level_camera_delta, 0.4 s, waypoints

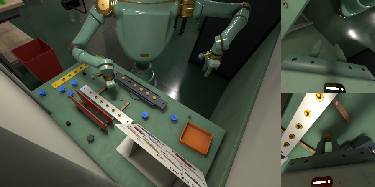R -175 738 555, -1 100 -1, -35 1 94, 20. L 422 626 624, 0 100 0, 5 0 100, 42. Base. Camera 1657, 2 81 58, 100 -2 0

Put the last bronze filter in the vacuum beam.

R577468551501518499480 L501500500 B500500500
